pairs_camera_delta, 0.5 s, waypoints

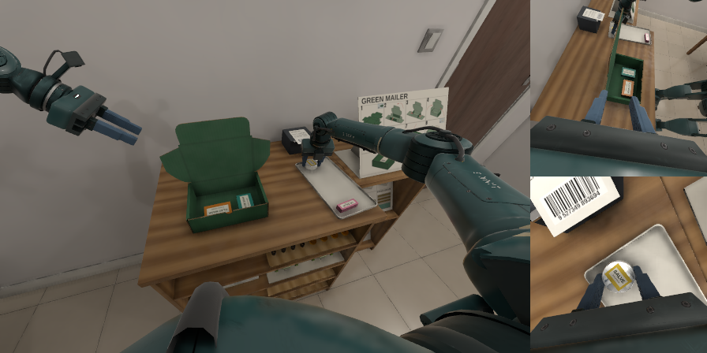R 190 -55 765, 0 54 84, 100 -1 1, 51. L -312 -100 439, 69 39 61, 27 65 -72, 39. Base. Head -15 42. Camera 499, 0 -74 -67

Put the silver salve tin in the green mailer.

R: position x=-3 y=-47 z=-49 rotation rx=+0.0 ry=-0.4 rz=-0.3 grip=-6 | L: position x=+0 y=+0 z=+0 | base forward=+0 left=+0 turn_left=+0.0
